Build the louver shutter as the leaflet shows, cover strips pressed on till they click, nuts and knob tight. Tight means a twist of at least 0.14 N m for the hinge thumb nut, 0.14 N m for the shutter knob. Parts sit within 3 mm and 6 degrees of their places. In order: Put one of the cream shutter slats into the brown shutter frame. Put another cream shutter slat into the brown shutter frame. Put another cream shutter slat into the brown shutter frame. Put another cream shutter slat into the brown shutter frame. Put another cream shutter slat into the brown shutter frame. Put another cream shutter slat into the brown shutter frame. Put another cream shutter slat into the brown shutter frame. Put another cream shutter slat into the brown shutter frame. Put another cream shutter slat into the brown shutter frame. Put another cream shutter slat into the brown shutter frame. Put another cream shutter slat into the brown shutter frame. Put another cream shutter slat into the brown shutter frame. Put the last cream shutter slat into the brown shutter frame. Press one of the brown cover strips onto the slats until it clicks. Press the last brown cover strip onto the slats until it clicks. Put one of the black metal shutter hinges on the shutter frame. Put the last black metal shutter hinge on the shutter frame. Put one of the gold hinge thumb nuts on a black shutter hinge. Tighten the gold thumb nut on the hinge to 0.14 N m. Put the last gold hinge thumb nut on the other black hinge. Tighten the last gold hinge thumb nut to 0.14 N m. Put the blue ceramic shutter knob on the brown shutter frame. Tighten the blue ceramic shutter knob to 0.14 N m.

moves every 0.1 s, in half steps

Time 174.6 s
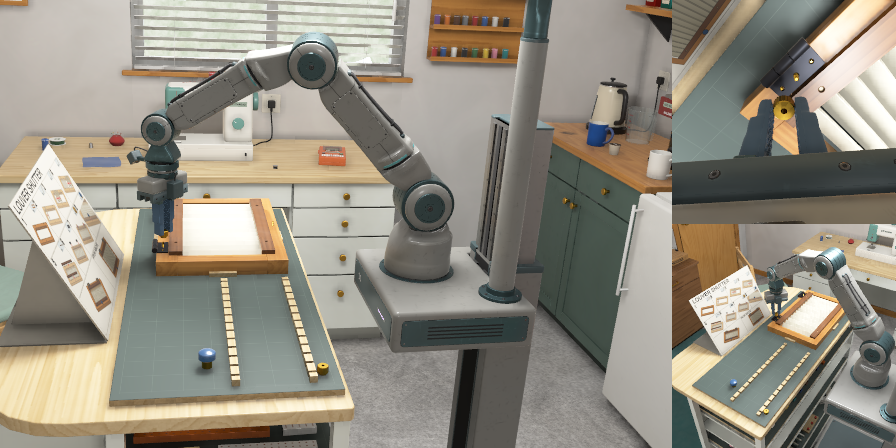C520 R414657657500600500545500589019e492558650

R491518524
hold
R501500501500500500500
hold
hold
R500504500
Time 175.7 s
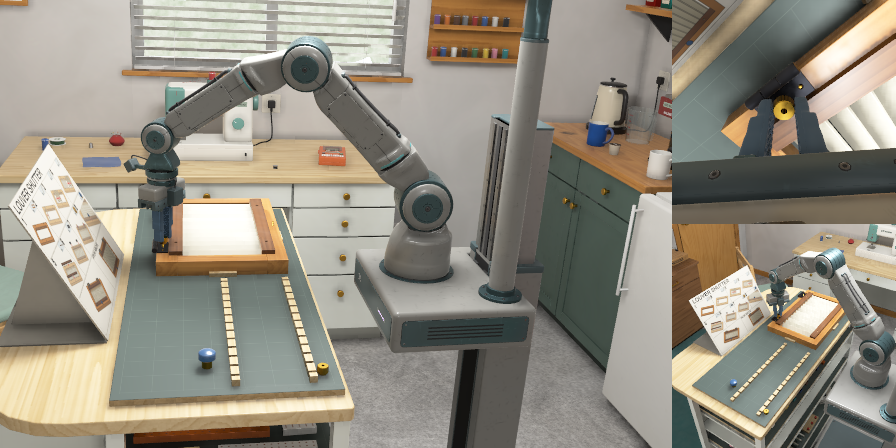C520 R412662660499600501539500592019e489560653

R501512499
R501512499
R500500500
hold
hold
hold
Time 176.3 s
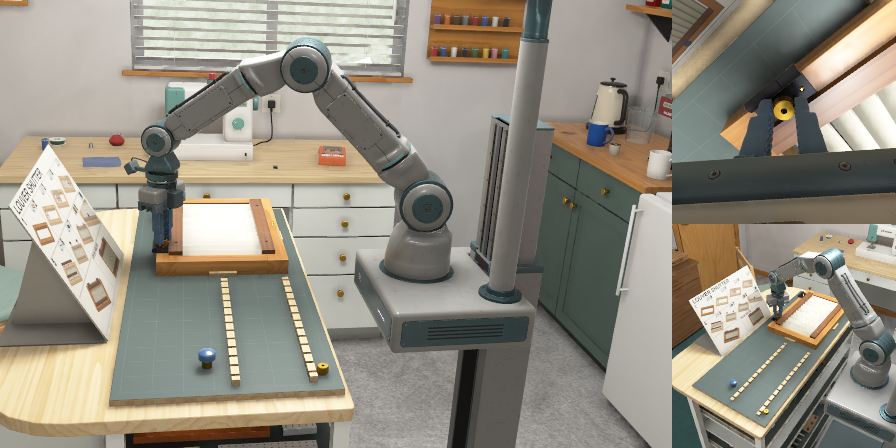C520 R412663660499600501539500592019e489561653

hold
hold
R501500501499526499507
R501500501499554499500
R501502501501586499500
R500502500501606499500
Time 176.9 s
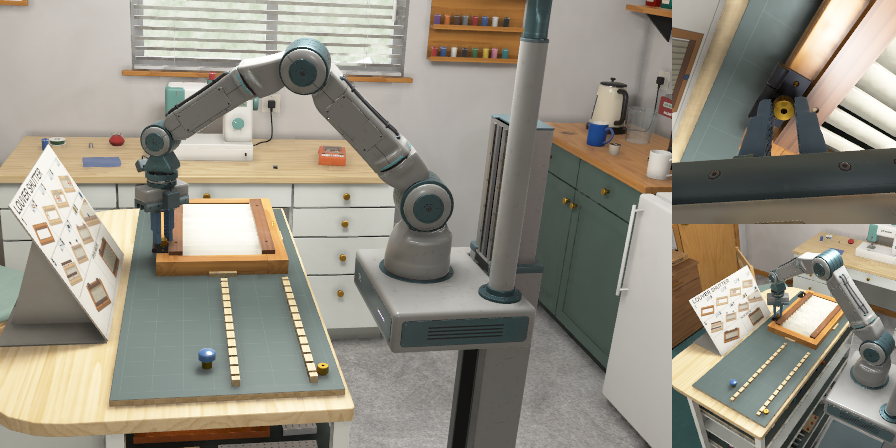C520 R412663660500600500575500566019e489561651

R500502500501618499500e499508460
R501502499500620500500
R501500499501620501500
R501500499500618500500
R501500499501618499500e494514459
